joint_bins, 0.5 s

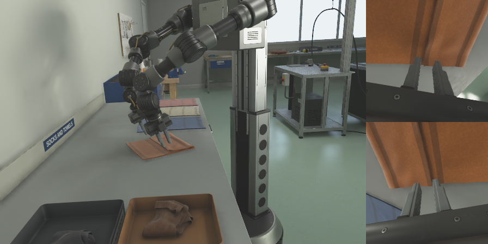R joints 69 3 -117 52 -63 17 59, 482 -105 873, -32 7 -94, 94 -9 -33, 22. L joints 70 -6 -129 37 -63 30 46, 504 104 872, -34 -1 -94, -94 10 33, 22. Torso joints 940. Base. Camera 1126 1220 1321, -52 -81 -27, -83 55 -5

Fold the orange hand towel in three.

144 129 132 135 131 102 134 58 145 136 145 149 136 89 138 51 128 128 128 128
